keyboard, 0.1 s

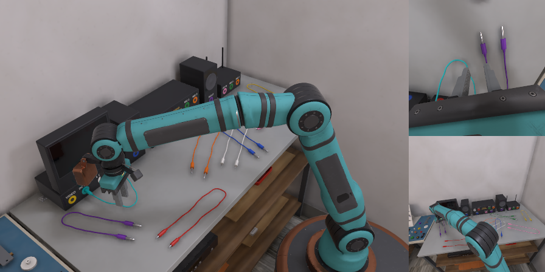R -271 859 826, 3 100 2, -27 2 -96, 29. Camera 955, -1 60 80, 100 2 0

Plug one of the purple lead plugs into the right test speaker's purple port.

> d1 f7 s3
